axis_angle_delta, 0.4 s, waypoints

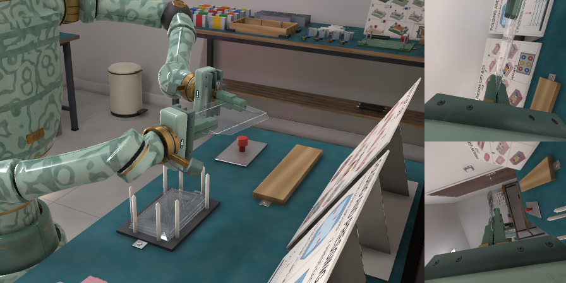R 620 -6 213, 30 95 -1, -7 1 -100, 0. L 633 127 213, 95 -32 -5, -5 1 -100, 1. Base. Camera 983 -849 583, -36 84 -41, 92 40 2

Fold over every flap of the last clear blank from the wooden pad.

right position: 0.0 0.0 0.0; rotation: -0.16 0.73 -0.66 0.2; gripper: 0.0
left position: 0.1 0.0 0.0; rotation: 0.69 0.73 -0.02 0.1; gripper: 2.0
base: 0.0 0.0 0.0
